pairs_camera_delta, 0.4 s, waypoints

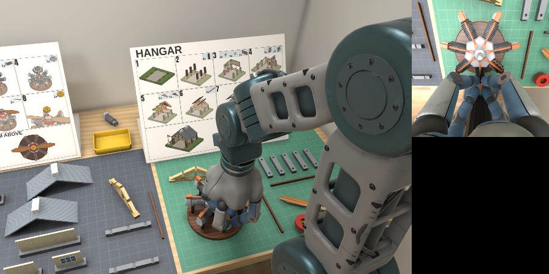R 47 165 709, -5 73 68, 88 35 -31, 12, tips 0 -15 157, 15 0 157, 0 16 158, -15 0 158. Base. Camera 688, 5 -73 -68

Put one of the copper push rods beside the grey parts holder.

position x=+10 y=-32 z=-24 rotation rx=+0.0 ry=+0.3 rz=+0.3 grip=-12 thumb thumb_x=+0 thumb_y=+3 thumb_z=-1 index index_x=-4 index_y=+0 index_z=-2 middle middle_x=+0 middle_y=-4 middle_z=-2 ring ring_x=+4 ring_y=+0 ring_z=-2
